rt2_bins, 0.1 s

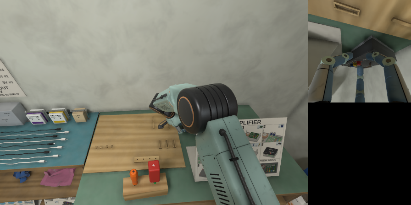R 601 33 115, 17 -57 -80, 95 -11 28, 38, tips 0 -27 147, 21 14 147, -23 16 147. Base. Camera 55 209 762, 75 -1 -66, -2 -100 0

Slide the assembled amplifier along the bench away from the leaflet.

0 128 133 135 141 127 121 75 128 119 128 136 132 128 120 132 128 128 128 128
